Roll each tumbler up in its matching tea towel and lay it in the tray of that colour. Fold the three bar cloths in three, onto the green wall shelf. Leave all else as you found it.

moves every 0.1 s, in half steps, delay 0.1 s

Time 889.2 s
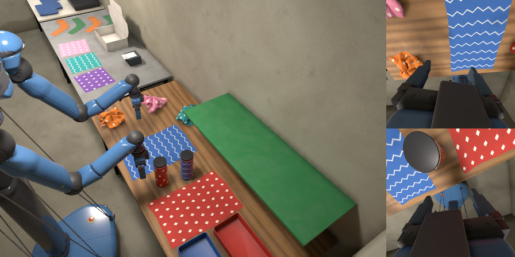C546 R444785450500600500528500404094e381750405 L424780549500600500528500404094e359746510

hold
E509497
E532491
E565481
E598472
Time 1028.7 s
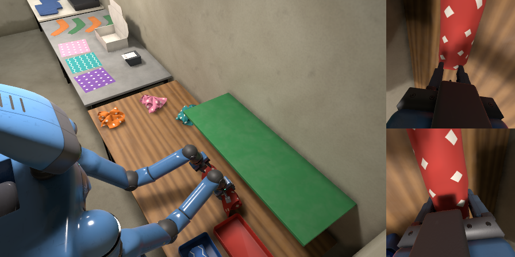C546 R554817437535591521577459548075e481776366 L526809470539589524425546453035e432782431

R516468444499500502500 L448496493496500507500
R524478439 L447500495496500507503
R535488433499500502500 L447500495
R544494426 L448500493498500503506
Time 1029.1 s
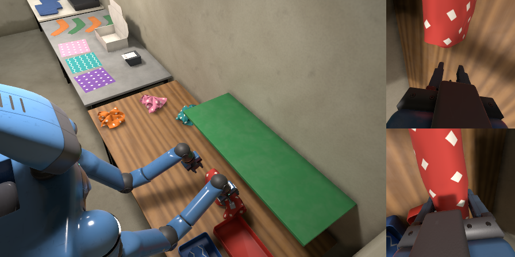C546 R557810425533592521578461549075e482779360 L514808469535591521423541451035e425786430

R546498423501500503500 L448500493
R546500423 L449500494501500503504
R547498426 L449500494500500504500
R547498426500500500500 L448500493498500503503
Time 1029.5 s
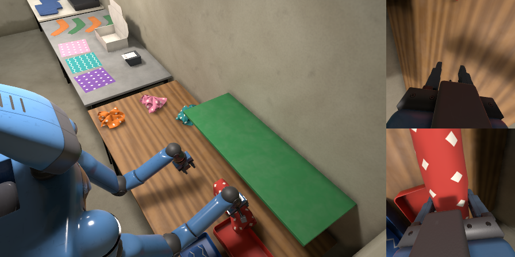C546 R567810408532593520578462549075e486780353 L503808468533592520422539451043e417790428

R548498424499500502500 L447502495
R546498423 L448502496499500502500
R546498423 L447502495498500503500
R545498425 L448502493498500503505
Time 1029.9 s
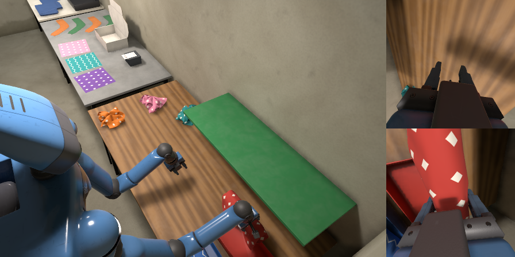C546 R578810391531593520579463550075e491779346 L491808467532593519421537451046e410793425

R546498423 L447504495
R544498426499500502500 L450504497499500502500
R535498441 L460502496499500502500
R525498461 L473502497
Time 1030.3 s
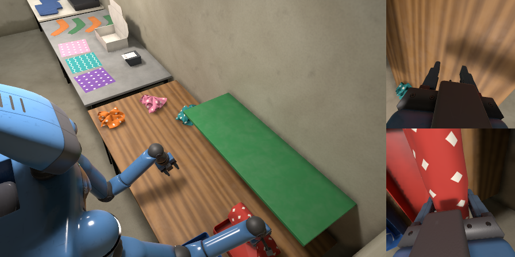C546 R588811374531593519579464550075e497777340 L480809466530594518421535450051e401795423

R512498481 L487502499499500502500
hold
hold
hold
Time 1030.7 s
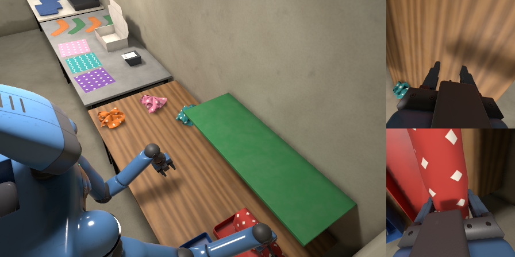C546 R592811369530593519579464550076e499776338 L476810465529594518420534450051e399796422

R498498499502500501500 L498498499
hold
hold
hold
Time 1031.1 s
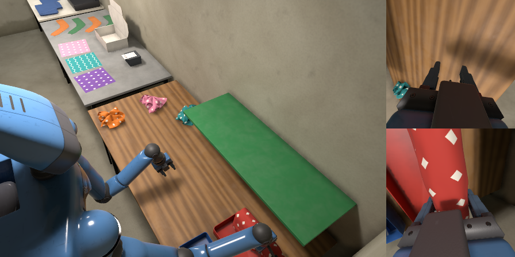C546 R592811369530593519579464550076e499776338 L476809465529594518420534450051e399796422

hold
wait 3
R508502495
R517508492
R522516488501500503500
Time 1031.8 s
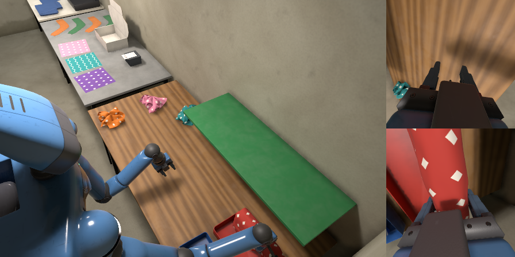C546 R592811369530593519579465550076e499775338 L476809465529594518420534450051e399796422

R523524486
R514528490499500502500
R502528494498500503500
R493526493497500505500
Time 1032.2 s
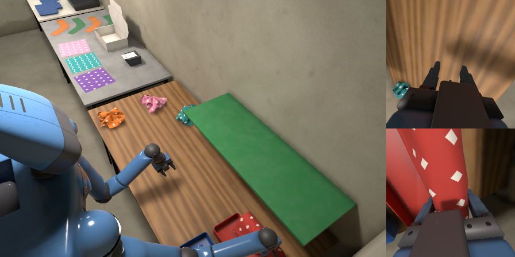C546 R597817366529594519580466550076e503772337 L476810465529594518420534450051e399796422

R488524493496498507500
R481518488493498507500
R478512486493500507500
R476508485493500507500
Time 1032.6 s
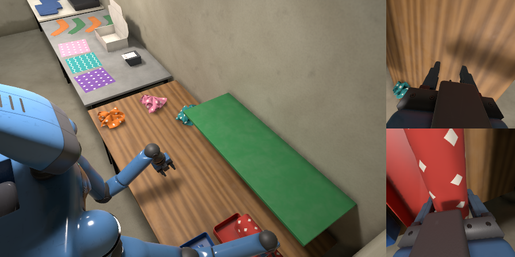C546 R594822364524596516581471551075e503772337 L476809465529594518420534450051e399796422

R476506485493500507500
R475506487495502508500
R475510487494502510500
R476510485495500511500
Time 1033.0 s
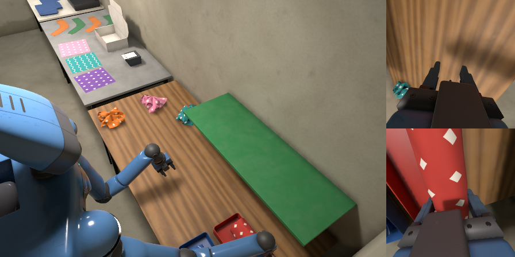C546 R589824361518598511582479552075e501774336 L476810465529594518420534450051e399796422

R478512486495500511500
R478512486495500511500
R477514488494500510500
R480516487494500510500
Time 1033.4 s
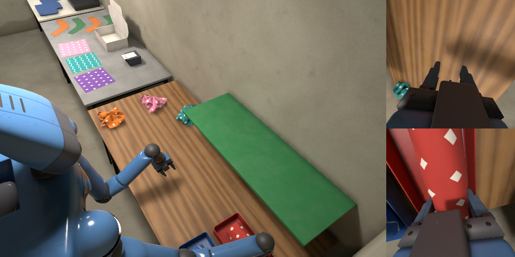C546 R584828358510599507584488553075e501774336 L476809465529594518420534450051e399796422

R480518487494498510500
R485514490493498507500
R490510494494500506500
R495506497494500506500
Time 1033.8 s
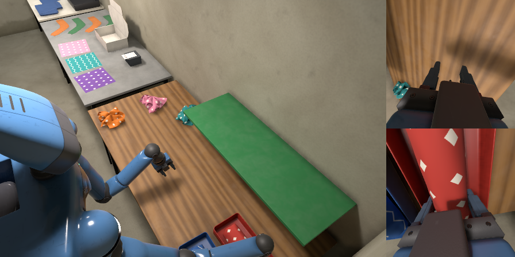C546 R580831356503600503584496554075e501774336 L476809465529594518420534450051e399796422

R497504498
hold
hold
hold
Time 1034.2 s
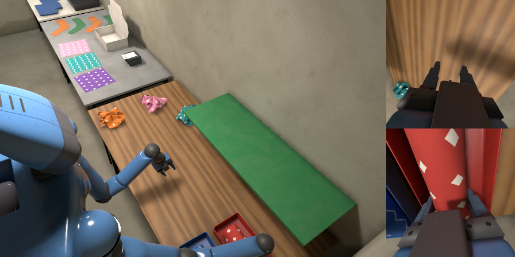C546 R580832355500600500585500553075e502773337 L476809465529594518420534450051e399796422

hold
R498502499497498501490
R498504499499500502519
hold
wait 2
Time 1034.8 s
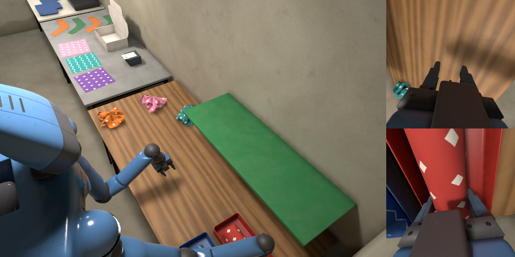C546 R580832355500600500585500553075e502773337 L476809465529594518420534450051e399796422

hold
hold
hold
hold
